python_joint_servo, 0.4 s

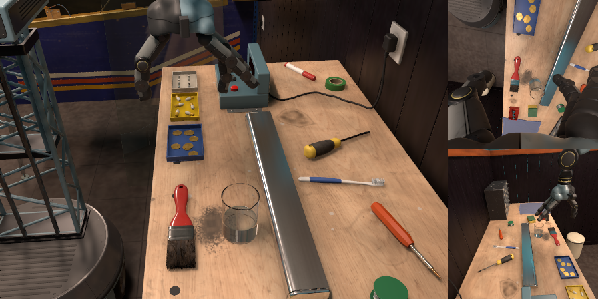R joints -52 37 14 100 -12 44 -23, 369 604 240, 0 -1 -100, -10 99 -1, 126, tips 0 -77 176, 30 125 157, 0 73 178, -30 125 157. Torso joints 690. Camera 1086 621 610, -81 6 -59, 8 100 -1
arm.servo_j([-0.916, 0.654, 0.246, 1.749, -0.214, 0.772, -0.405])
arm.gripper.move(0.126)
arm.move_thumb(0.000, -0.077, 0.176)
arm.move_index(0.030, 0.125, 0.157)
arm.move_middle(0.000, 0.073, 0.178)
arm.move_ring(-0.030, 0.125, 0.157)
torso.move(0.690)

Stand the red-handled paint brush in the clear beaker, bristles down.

arm.servo_j([-0.817, 0.772, 0.274, 1.763, -0.298, 0.600, -0.617])
arm.gripper.move(0.100)
arm.move_thumb(0.000, -0.066, 0.176)
arm.move_middle(0.000, 0.055, 0.178)
